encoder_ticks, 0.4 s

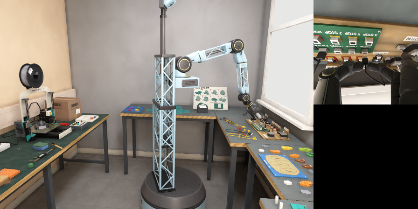R joints 0 67 -4 105 1 -32 -76, 819 -67 69, 64 -9 -76, 24 97 9, 9, tips 0 -18 159, 30 106 172, 0 14 161, -30 93 177. Torso joints 738. Base. Camera -506 -1774 635, 19 96 -21, 98 -19 0
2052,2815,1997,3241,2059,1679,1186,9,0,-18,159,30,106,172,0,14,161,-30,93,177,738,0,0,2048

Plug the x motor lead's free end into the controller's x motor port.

2053,2826,1997,3239,2054,1666,1185,0,0,-9,153,30,106,171,0,-1,152,-30,93,177,738,0,0,2048
